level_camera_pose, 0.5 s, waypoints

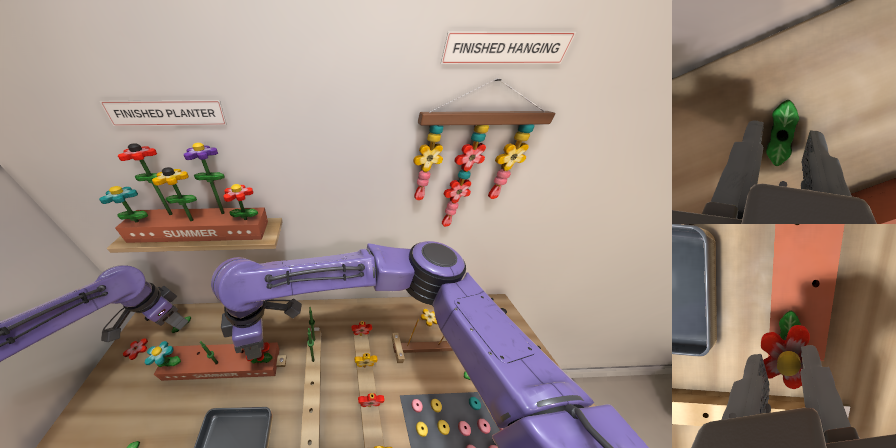R -182 512 233, -11 99 -3, -29 0 96, 27. L -459 610 347, 9 98 15, 86 0 -52, 32. Base. Camera 643, 0 61 80, 100 0 0
R455628308489599497471500596027 L385653337509598515586500448032 B500500500

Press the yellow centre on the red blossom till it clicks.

R454626308500600500471500596027
